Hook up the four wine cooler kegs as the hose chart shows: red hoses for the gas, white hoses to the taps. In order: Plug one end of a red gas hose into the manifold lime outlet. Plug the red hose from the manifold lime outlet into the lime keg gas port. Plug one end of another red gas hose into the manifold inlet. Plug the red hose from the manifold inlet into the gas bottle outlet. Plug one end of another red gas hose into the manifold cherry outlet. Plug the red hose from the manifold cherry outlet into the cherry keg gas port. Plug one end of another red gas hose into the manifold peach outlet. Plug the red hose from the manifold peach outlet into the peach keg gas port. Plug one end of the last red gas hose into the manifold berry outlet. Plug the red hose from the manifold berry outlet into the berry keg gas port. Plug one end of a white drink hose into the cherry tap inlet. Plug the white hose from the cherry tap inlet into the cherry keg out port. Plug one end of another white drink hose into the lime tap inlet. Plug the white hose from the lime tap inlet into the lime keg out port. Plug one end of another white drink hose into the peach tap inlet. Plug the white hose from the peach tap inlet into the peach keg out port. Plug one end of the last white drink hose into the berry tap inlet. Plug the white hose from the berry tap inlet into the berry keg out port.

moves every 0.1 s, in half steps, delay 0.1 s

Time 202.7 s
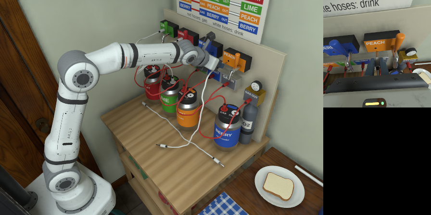C542 R546638466565559549560500420014e429586391

hold
hold
hold
hold
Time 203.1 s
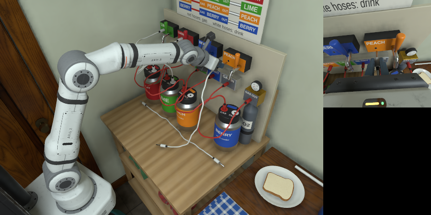C542 R546638466565559549560500420014e429586391

hold
hold
hold
hold
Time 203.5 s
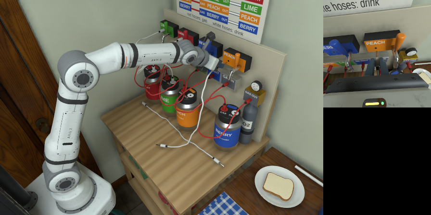C542 R546638466565559549560500420014e429586391

R504500505500502497500
R506502511502502496500
R510502513
R511500512502500499500
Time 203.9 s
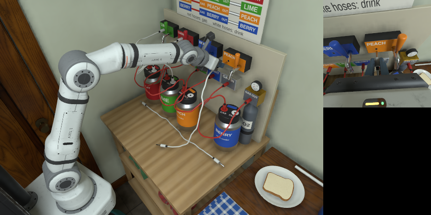C542 R546638467566557549559500420014e430587392

R512500509
R512500509
R509500506
hold
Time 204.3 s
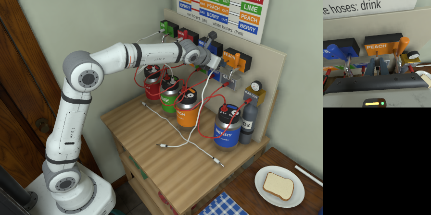C542 R549638469566557549559500420014e432588393

hold
hold
hold
R509500506
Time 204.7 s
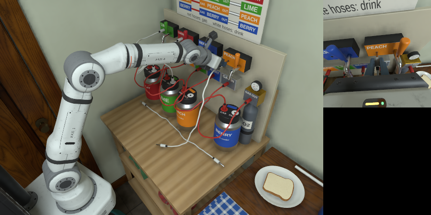C542 R549638469566557549559500420014e432588393

R517500512
R523500517
R530500523
R530502523
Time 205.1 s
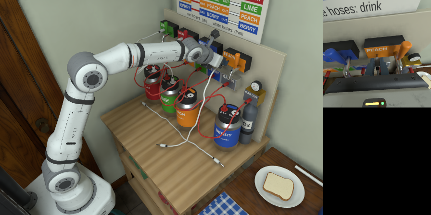C542 R552638471565558549560500420015e436591396

R529502521
R526502521
hold
R502502503
